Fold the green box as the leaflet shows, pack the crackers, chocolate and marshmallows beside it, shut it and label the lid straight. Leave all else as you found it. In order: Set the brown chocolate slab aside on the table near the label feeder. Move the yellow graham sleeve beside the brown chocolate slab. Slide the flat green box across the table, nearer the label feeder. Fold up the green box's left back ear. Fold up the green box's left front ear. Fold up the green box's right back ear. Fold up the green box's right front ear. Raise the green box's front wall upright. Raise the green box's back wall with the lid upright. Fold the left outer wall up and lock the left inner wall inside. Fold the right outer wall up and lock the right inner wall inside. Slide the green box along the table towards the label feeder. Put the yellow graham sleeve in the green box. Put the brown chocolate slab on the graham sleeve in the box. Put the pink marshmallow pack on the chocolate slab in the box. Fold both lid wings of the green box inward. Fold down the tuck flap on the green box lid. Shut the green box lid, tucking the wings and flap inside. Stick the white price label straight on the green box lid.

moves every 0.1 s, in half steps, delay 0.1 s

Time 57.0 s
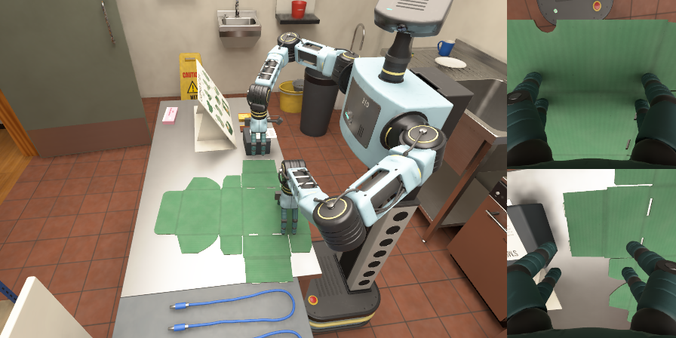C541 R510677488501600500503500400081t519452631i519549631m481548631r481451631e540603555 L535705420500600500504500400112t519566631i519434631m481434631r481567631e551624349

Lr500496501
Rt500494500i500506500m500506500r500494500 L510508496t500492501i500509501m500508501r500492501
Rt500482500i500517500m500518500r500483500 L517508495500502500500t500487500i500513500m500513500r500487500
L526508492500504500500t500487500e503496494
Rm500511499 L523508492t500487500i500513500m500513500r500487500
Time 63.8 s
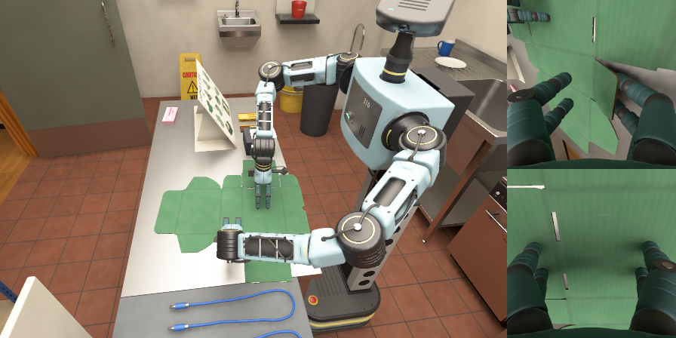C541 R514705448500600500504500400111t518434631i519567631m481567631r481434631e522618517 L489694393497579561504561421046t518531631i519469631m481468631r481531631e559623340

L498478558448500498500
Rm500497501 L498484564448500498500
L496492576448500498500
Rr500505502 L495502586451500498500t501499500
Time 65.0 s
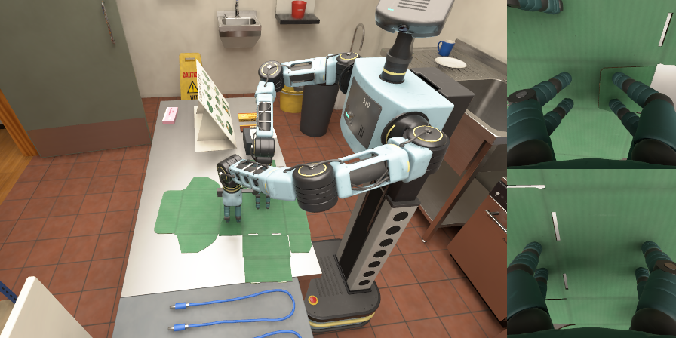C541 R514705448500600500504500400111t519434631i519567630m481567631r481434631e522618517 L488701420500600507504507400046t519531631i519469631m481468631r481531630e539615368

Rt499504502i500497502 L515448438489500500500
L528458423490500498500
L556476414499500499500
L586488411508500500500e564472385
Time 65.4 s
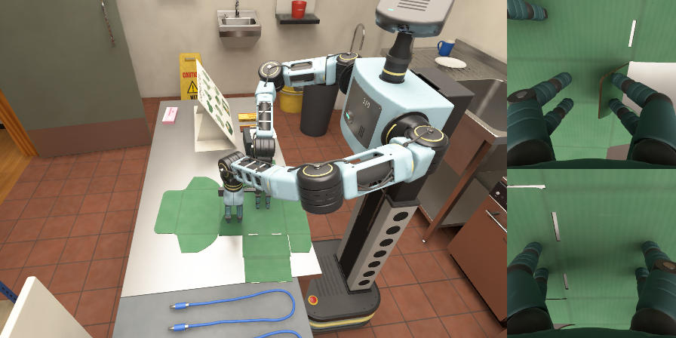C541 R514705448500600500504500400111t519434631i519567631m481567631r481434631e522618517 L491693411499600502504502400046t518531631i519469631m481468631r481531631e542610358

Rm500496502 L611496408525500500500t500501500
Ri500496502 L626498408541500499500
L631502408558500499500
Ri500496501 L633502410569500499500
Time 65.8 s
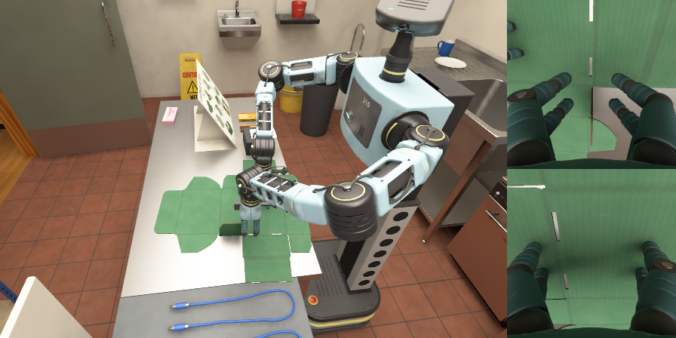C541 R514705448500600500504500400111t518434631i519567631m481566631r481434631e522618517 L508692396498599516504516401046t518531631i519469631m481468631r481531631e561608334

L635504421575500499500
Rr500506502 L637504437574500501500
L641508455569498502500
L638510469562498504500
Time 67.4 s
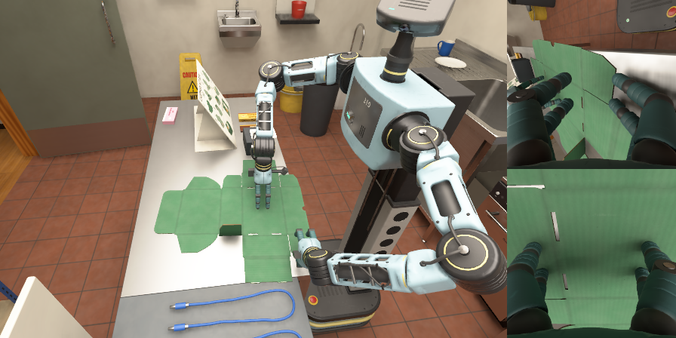C541 R514705448500600500504500400111t519434631i519566631m481566631r481434631e522618517 L545699386497567574503574433047t518532631i519469631m481468631r481531631e599613320

Rt500506502 L500504520
Ri500496502 L498500518
Rr500507503 L498494518
L500486517503500500500t500499500r500499500
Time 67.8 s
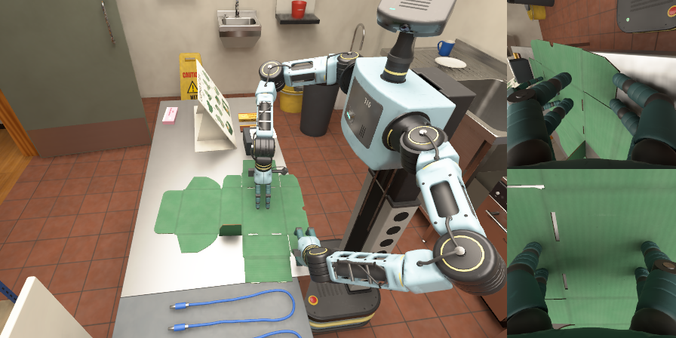C541 R514705448500600500504500400111t519434631i519566631m481566631r481434631e522618517 L545699387497568573503573432048t518533631i519469631m481468631r481533631e598613320

L500478517
Rt499506502 L500470517t501496500
L498462521t501494500r500494500
L498456527t501493500
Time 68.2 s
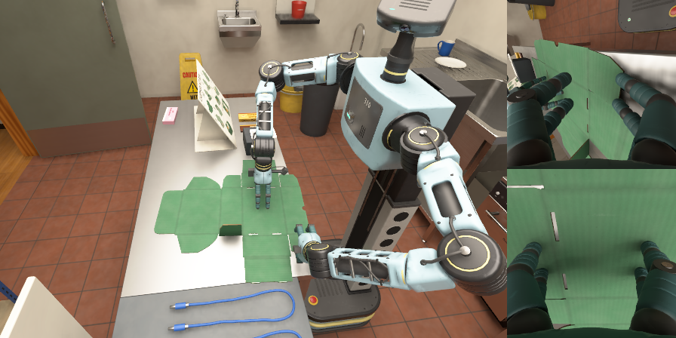C541 R514705448500600500504500400111t518434631i519566631m481566631r481433631e522618517 L545695389497568573503574432051t519536631i519469631m481468631r481536631e600612320

Ri500497501 L497452537t500492499r500492499
Rt500506502r500508503 L497452540r500491499
Ri500498501m500497501 L497458528t499492499r500491499
Rm500498501 L499474507t500498500r500490500
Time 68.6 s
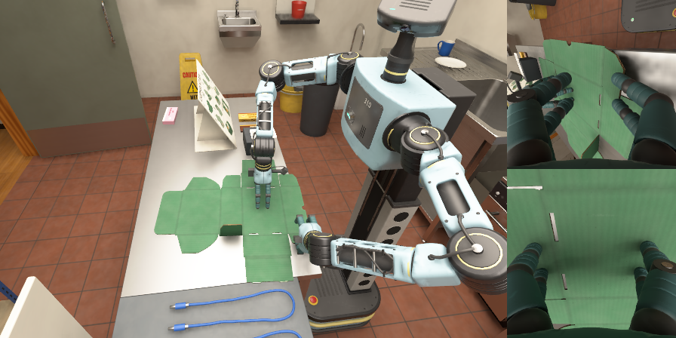C541 R514705448500600500505500400111t518434631i519565631m481565631r481433631e522618517 L545687393496568573503573432043t519528631i519469631m481468631r481533630e603610320

L500520472t500502501r500492500
Rt501505502r500508503 L501562443t500503500r500499500
L502576448t500503500r500504500
L502566467
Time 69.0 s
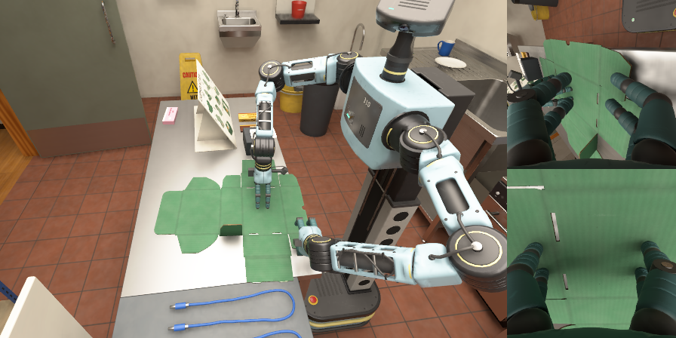C541 R514705448500600500505500400111t518435631i519566631m481566631r481434631e522618517 L545693387497566575503575434046t519531631i519469631m481468631r481528631e602611320

L500540494e479508501
Rt501504502 L498520513e482502501
L497508531497500500500
L499500542494500500500
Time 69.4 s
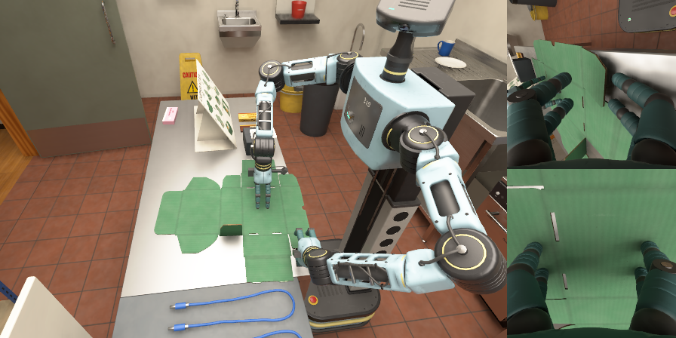C541 R514705448500600500505500400111t519434631i519566631m481566631r481434631e522618517 L545699387497567575503575434046t519531631i519469631m481468631r481530631e598612320

L499492542487500498500
Rt500504501i500498500 L500480537480500500500
L501470535470500498500
L498462538460500500500r500500501
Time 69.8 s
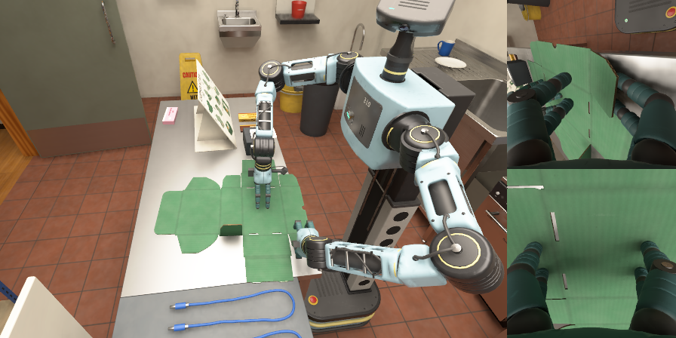C541 R514705448500600500505500400111t519434631i519566631m481566631r481434631e522618517 L545697393498573568503568427046t519531631i519469631m481468631r481531631e597612320

L497464545453500498500r500500501
L494470551449500499500
Ri500499501 L494478556446500499500t500499500e401492521
L494484562446498499500e371490539
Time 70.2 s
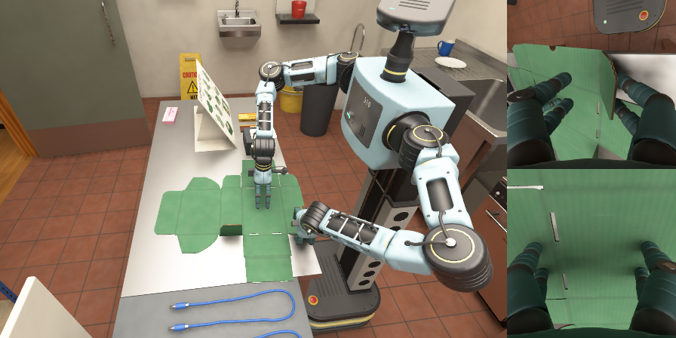C541 R514705448500600500505500400111t518434631i519566631m481566631r481434631e522618517 L545692401499589546503546411047t519532631i519469631m481468631r481533632e588611322

L493494573448498501500e345496565
L493504585450498501500r500498499
L493518588459498501500
Rm500498500 L495530583467498501500
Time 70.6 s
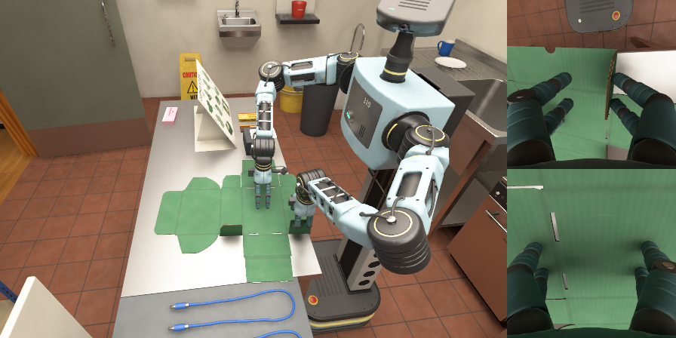C541 R514705448500600500505500400111t518434631i519566631m481566631r481434631e522618517 L544692412500598519504519402047t519532631i519469631m481468631r481532631e563611333

L498546572476500501500r500498500
Rr500508502 L499556559483500500500r500498500
Rt501503501 L501546538
Rm500498501r500508502 L501522516494500500500t499499501r500498500
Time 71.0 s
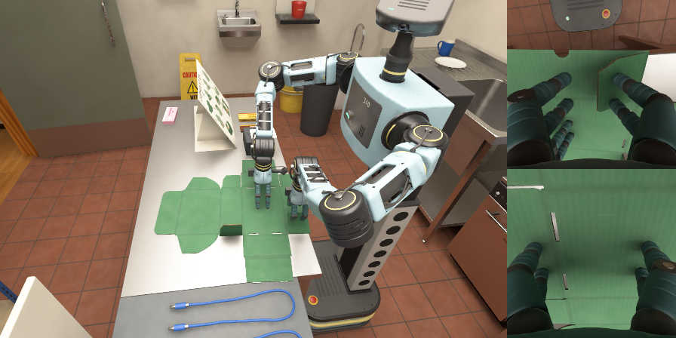C541 R514705448500600500505500400111t519435631i519566631m481566630r481434631e522618517 L543700422500600507504507400046t519531631i519469631m481468631r481532631e550617348

L499486487496500501500
L496456462493500501500t500501500
Rm500497502 L489450438492500500500t500501499r500501500
L476458421490500498500r500501500
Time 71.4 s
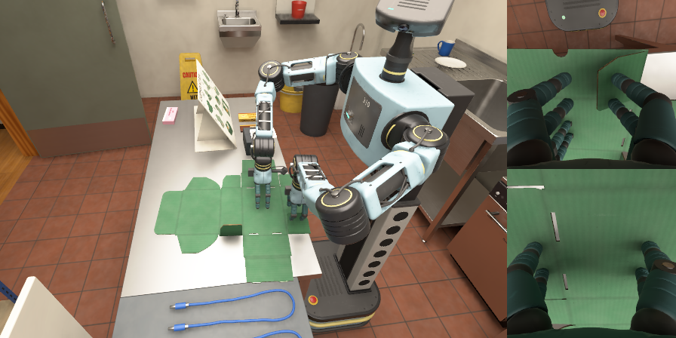C541 R514705448500600500505500400111t519435631i519566631m481566631r481434631e522618517 L543696418499600504504504400046t518531631i519469631m481468631r481530631e551613345

L435474404490500498500
Rt500502501r500507503 L397486400e534468461
L405494422497500500500e523474475
Le510486490
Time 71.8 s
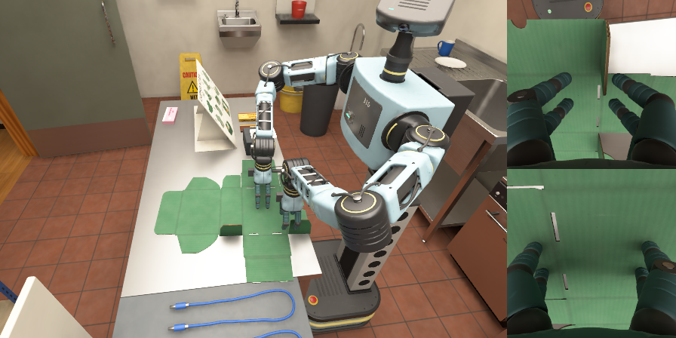C541 R514705448500600500505500400111t519434631i519566631m481566631r481434631e522618517 L530692403500600500504500400047t518532631i519469631m481468631r481531631e557608338

Ri500498501 L478500483
hold
Rr500508503
hold
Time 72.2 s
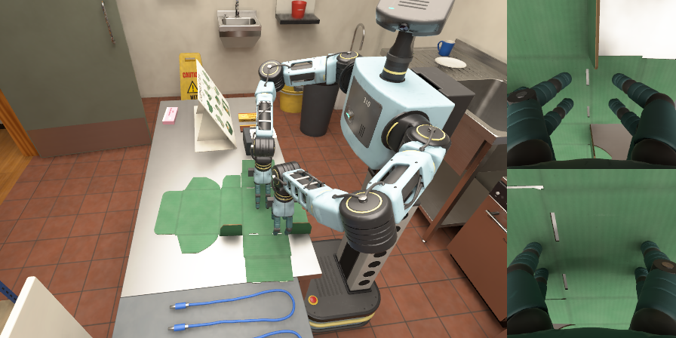C541 R514705448500600500505500400111t518434631i519566631m481566631r481434631e522618517 L528692401500600500504500400047t518532631i519469631m481468631r481531631e558608337

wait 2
L499502499
L497502497
hold
Rt501502502
hold
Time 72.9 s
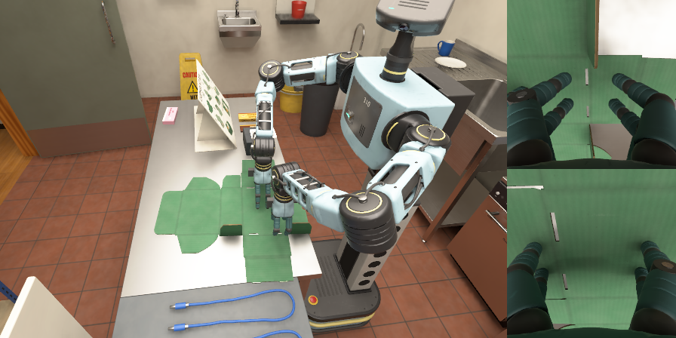C541 R514705448500600500505500400111t518434631i519566631m481566631r481434631e522618517 L527693401500600500504500400047t518532631i519469631m481468631r481531631e558608337

hold
R503476500t500512500i500489500m500489500r500513501 L470476515500520500500t500511500i500489500m500489500r500511500
R501438504497502500500i500488500m500488500r500513500 L443454530500544500500t500523500i500477500m500477500r500523500
R491422520486500500500t500510499i500489500e506458558 L434456542500576500500t500532500i500467500m500467500r500533500
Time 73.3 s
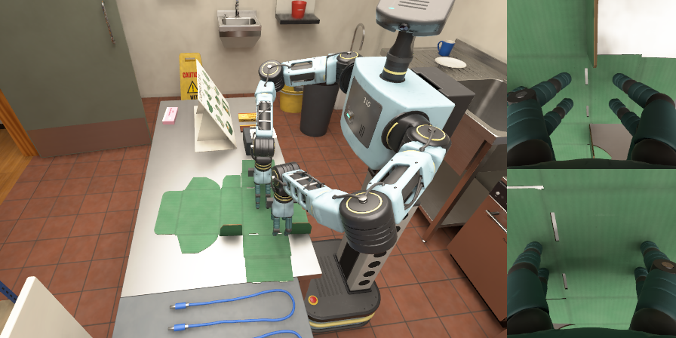C541 R514704448501600500505500400104t519440633i519561632m481561632r481441632e522617518 L525691401500600500499500400058t518538631i519464631m481463631r481536631e556607339

R480426545472500500500t500508499i500490499m500490499r500509499e521462594 L449474542500598500500t500523500
R462448582462500498500t500510499i500490499m500490499r500510499 L467496538500614500500
R443462611456500498500t500510500i500489500m500489500r500511500 L477508534499620501500m500495499
R426474625453500498500t500511500i500488500m500488500r500511500 L484518530500622500500e474506534
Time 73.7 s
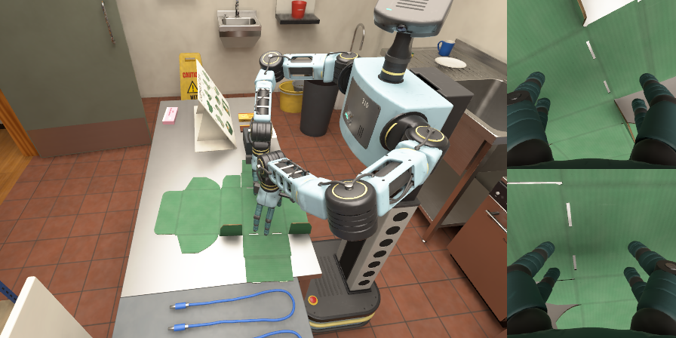C541 R510693455501599486504485401078t519453631i519548631m481548631r481453631e527612537 L516687407501600500448500414112t518565631i519435631m481434631r481565631e550605345

R416482623451500498500t500511500i500488500m500488500r500512500 L487526524501622501500e478504529
R411492601445500498500t500511500i500489500m500489500r500511500 L491544520501622501500
R411500575439500498500t500505499i500491499m500492499r500509499 L494560514501616501500
R419508551432500499500t500515497i500476495m500476495r500524495 L499572507500584500500
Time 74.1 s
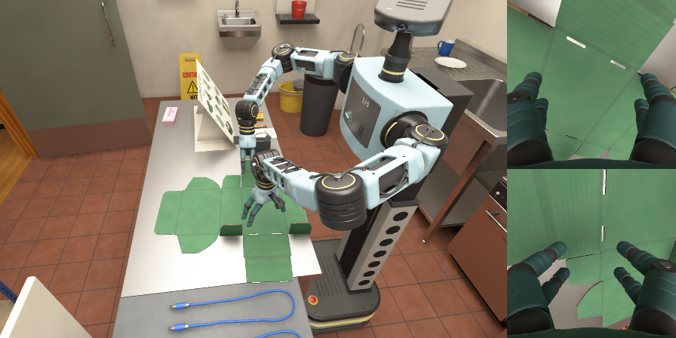C541 R496690473504591458504458409052t519466631i519534631m481535631r481466631e540614553 L514692412500600500406500466112t518566631i519434631m481434631r481566631e547607350

R427512534432500499500t500504499i500495499m500494499r500505499 L501572504500548500500
R450508521449502502500t500499501i500504501m500503501r500496501 L503566500
L503556500
R493500501i500506501 L501538499
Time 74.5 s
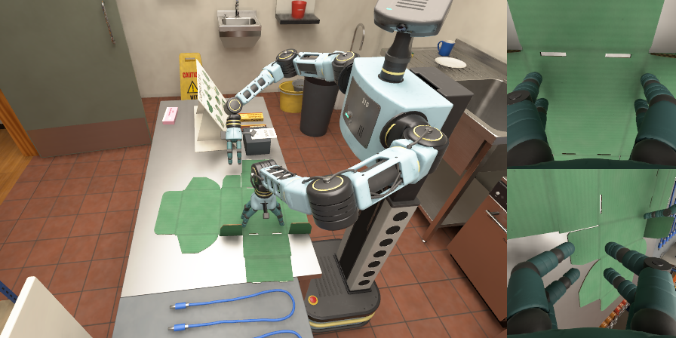C541 R485691478505572431503430428041t519470631i519528630m481527630r481473630e543621554 L514703413501600500400501495112t518566631i519434631m481434631r481566631e545613353

R501500499496500501500 L504520499
hold
R499506496
R500528489497500500500 Lt501499500
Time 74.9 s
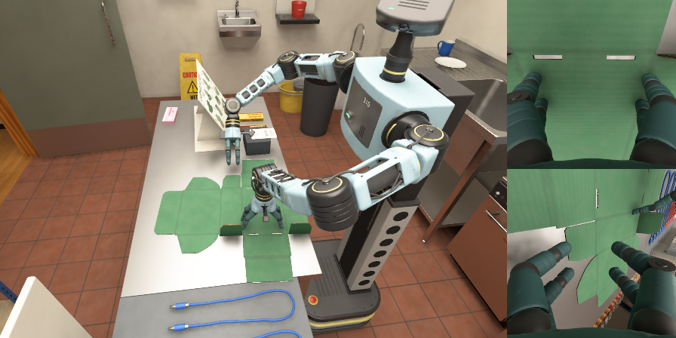C541 R485691478504569428503428431046t519469631i519531631m481531631r481469631e543622554 L514705413500600500400500495112t518567631i519434631m481434631r481567631e545614353

R502550479494500500500
R503554477494500500500e488530476 Lr500498501
R502544479e488522479 Lt500499501m500501501
R500524480
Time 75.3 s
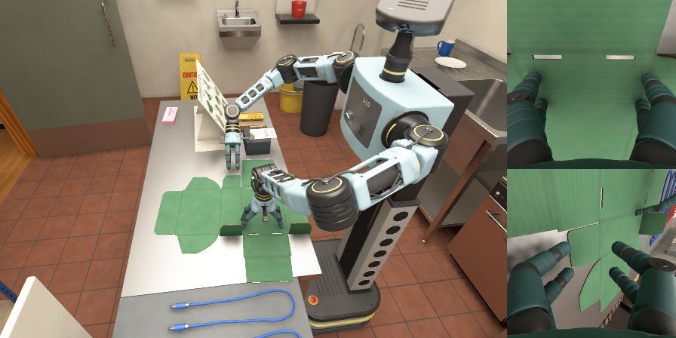C541 R485697476504567426503426433046t519469631i519531631m481531631r481469631e541626550 L514705413500600500400500495112t519566630i519433631m481433631r481567631e545614353

R502512479 Li500501501
R502502479 Li500502501m500502501r500498501
R502500482
R500492486
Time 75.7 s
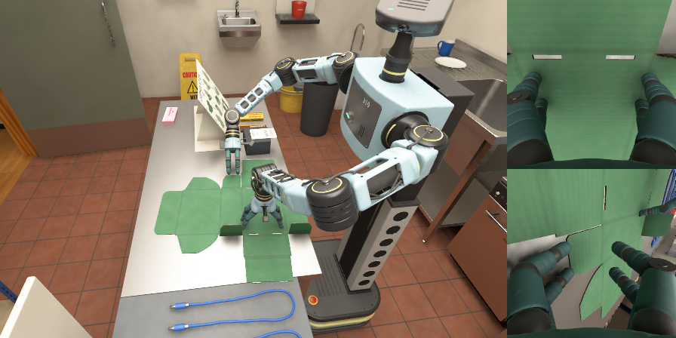C541 R485700473504567426503426433046t519469631i519531631m481531631r481469631e540627549 L514705413500600500400500495112t519566631i519433631m481433631r481567631e545614353

R500484489
R500476489 Lr500497501
R502470487
R500462483t500503499r500503500 Lm500502500
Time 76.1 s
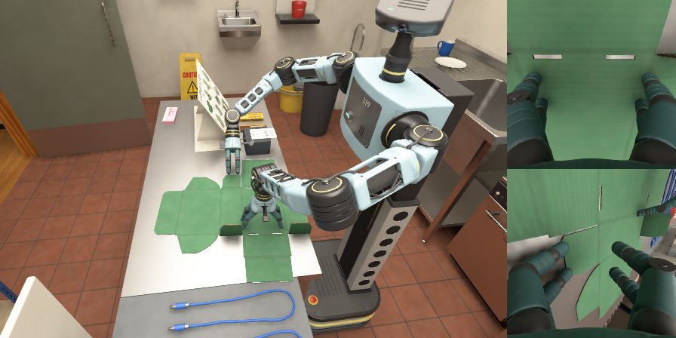C541 R485697472504568427503426432049t519466631i519531631m481531631r481466631e540626550 L514705413500600500400500495112t519566631i519433631m481433631r481567631e545614353

R500458477
R502452467497500500500t500504499 Lm500503500
R502450462t500505500r500505499 Lm500503501
R502458473 Li500502500
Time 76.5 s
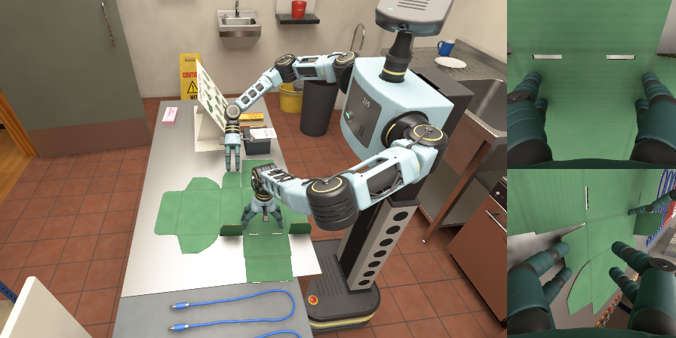C541 R485691470504568427503427432048t519467631i519531631m481531631r481466631e540623551 L514705413500600499400500495112t519566631i519433631m481434630r481567631e545614353

R501474496r500505499e499486504 Lr500496502
R500520528t500503500r500502500 Li500503501
R496562557t499500500r500499501 Lm500503502
R499576554t500498500 Lt500498501
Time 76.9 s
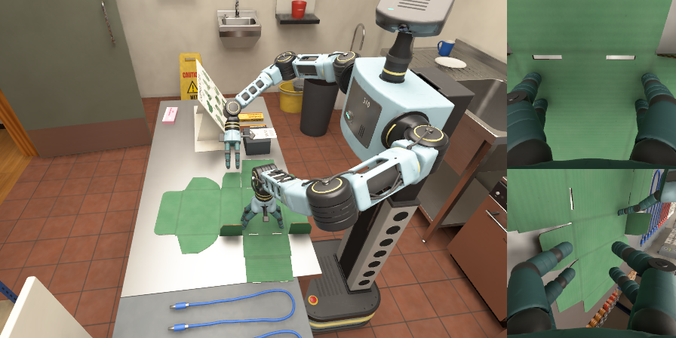C541 R485688470504567426503426433044t519471631i519531631m481531631r481471630e540622551 L514705413500600500400500495112t519567631i519434630m481434630r481567631e545614353

R500564534
R501540504r500499500
R500520486
R502508467503500500500 Lr500495502
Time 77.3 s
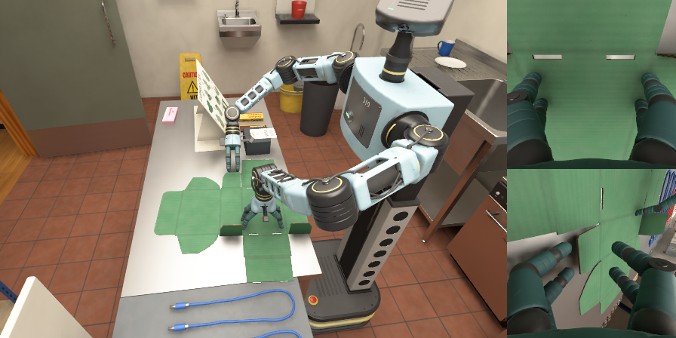C541 R485698475504567426503426433046t519469631i519531631m481531631r481469631e541626550 L514705413500600500400500495112t519566631i519434631m481433631r481567631e545614353

R502502456506500500500
R502492456511500500500
R502480462520500500500 Lm500504502
R502468465530500502500e468450484 Li500503502
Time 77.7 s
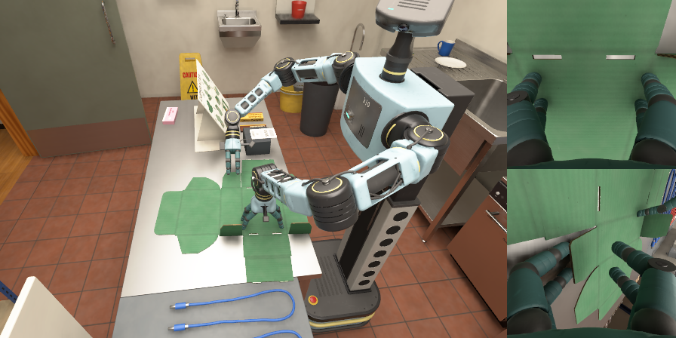C541 R485698469504569428503428431046t519469631i519531631m481531631r481469631e538625548 L514705413500600500400500495112t519566631i519434631m481433631r481566631e545614353

R502462462541500502500
R501464455547500502500
R501472449552500502500 Lt499498500
R502478442554500503500 Li500504501
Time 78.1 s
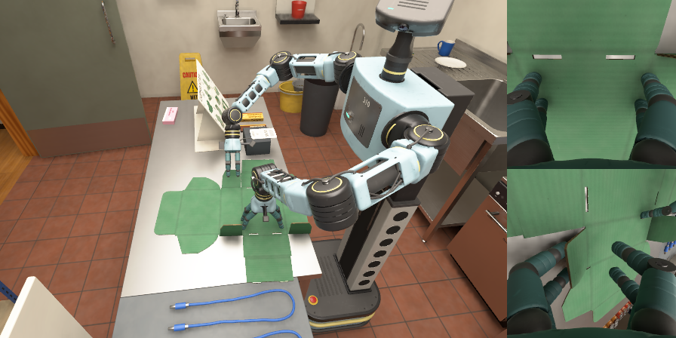C541 R486693463504583445504445417047t519468631i519531631m481531631r481468631e531616542 L514705413500600500400500495112t519566631i519433631m481433631r481566631e545613353

R502484436554500503500r500501500
R502492425554500503500 Lm500505501
R502502414551500503500e451472364
R502518411542500503500e461488357 L504518499500500500500t500498501
